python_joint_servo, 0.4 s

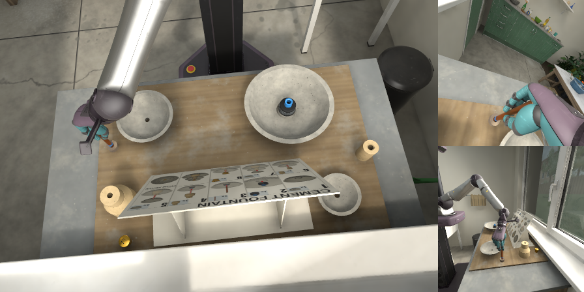R joints 8 59 -25 76 -22 46 105, 553 -327 110, 5 -1 -100, -34 -94 0, 3, tips 15 35 124, 24 53 125, 6 54 125, -10 42 57, -22 41 51. Torso joints 743. Base. Camera 876 31 871, -34 -5 -94, 2 100 -6
arm.servo_j([0.133, 1.027, -0.435, 1.333, -0.383, 0.809, 1.840])
arm.gripper.move(0.003)
arm.move_thumb(0.015, 0.035, 0.124)
arm.move_index(0.024, 0.053, 0.125)
arm.move_middle(0.006, 0.054, 0.125)
arm.move_ring(-0.010, 0.042, 0.057)
arm.move_little(-0.022, 0.041, 0.051)
torso.move(0.743)
base.move(0.000, 0.000, 0.000)

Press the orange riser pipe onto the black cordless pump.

arm.servo_j([0.064, 0.847, -0.456, 1.440, -0.417, 0.840, 1.766])
arm.gripper.move(0.000)
arm.move_thumb(0.016, 0.045, 0.121)
arm.move_index(0.023, 0.049, 0.124)
arm.move_middle(0.006, 0.050, 0.123)
arm.move_ring(-0.010, 0.044, 0.056)
arm.move_little(-0.022, 0.042, 0.050)
